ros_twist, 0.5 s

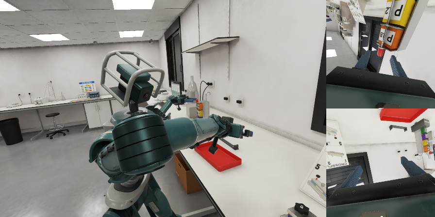R 459 33 1196, 43 81 -41, -88 47 -1, 110. L 239 626 1212, 94 -35 0, 35 94 1, 56. Base. Camera 359 -609 1463, -29 93 -24, 96 28 -9

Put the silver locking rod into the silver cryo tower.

right_twist: {linear: {x: 0.000, y: 0.000, z: 0.000}, angular: {x: 0.00, y: 0.00, z: 0.00}}
right_gripper: {position: 0.110}
left_twist: {linear: {x: -0.109, y: 0.041, z: 0.019}, angular: {x: 0.00, y: 0.00, z: 0.00}}
left_gripper: {position: 0.056}
cmd_vel: {linear: {x: 0.000, y: 0.000}, angular: {z: 0.000}}
